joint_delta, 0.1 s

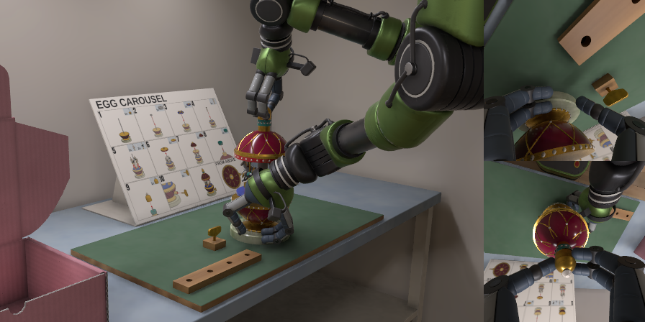R joints -36 17 90 -38 -109 -80, 517 28 254, 11 12 -99, -30 95 8, 17, tips 0 -18 128, 12 18 131, -12 15 130. L joints -31 -4 72 -64 -52 -65, 485 90 32, 39 -8 -92, 69 68 23, 30, tips 0 24 130, 12 -23 130, -12 -23 131. Torso joints 818. Base. Camera -168 923 422, 62 -75 -22, -77 -64 3

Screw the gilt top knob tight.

R502494511502523460485t500502499i500499500m500499500 L495506479485497516508t500500500i500500500m500485507 B500500500
